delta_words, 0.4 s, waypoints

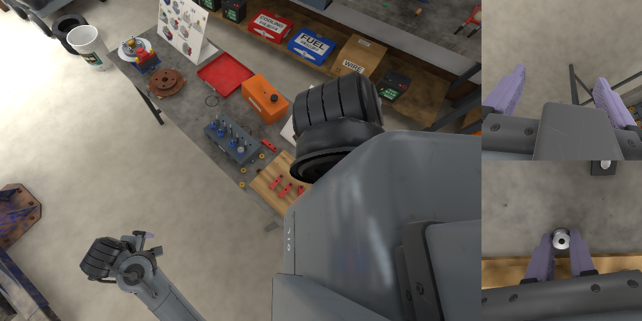R 373 1001 152, 0 100 0, -60 0 -80, 24. L -301 718 -23, 0 100 0, 9 0 100, 94. Base. Head -85 68. Camera 1020, 0 93 38, 100 0 0

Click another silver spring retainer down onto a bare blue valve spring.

R up 10 close 24
